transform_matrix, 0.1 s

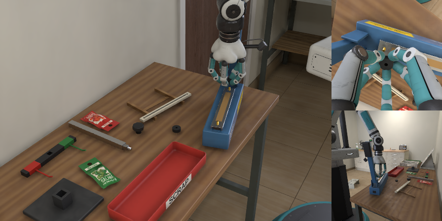R 412 236 117, 8 -11 -99, 10 99 -10, 21, tips 0 -20 145, 18 -6 146, 11 14 145, -11 15 146, -19 -6 146. Base. Camera -346 1079 731, 66 -52 -54, -63 -78 -3
matrix: -0.992 0.096 0.085 0.412 0.087 0.990 -0.109 0.236 -0.095 -0.101 -0.990 0.117; gripper: 0.021; thumb: 0.000 -0.020 0.145; index: 0.018 -0.006 0.146; middle: 0.011 0.014 0.145; ring: -0.011 0.015 0.146; little: -0.019 -0.006 0.146
base: 0.000 0.000 0.000

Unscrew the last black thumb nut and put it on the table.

matrix: -0.954 0.292 0.068 0.421 0.286 0.954 -0.087 0.270 -0.091 -0.063 -0.994 0.119; gripper: 0.006; thumb: 0.000 -0.017 0.144; index: 0.010 -0.004 0.142; middle: 0.007 0.010 0.142; ring: -0.007 0.010 0.143; little: -0.012 -0.004 0.143
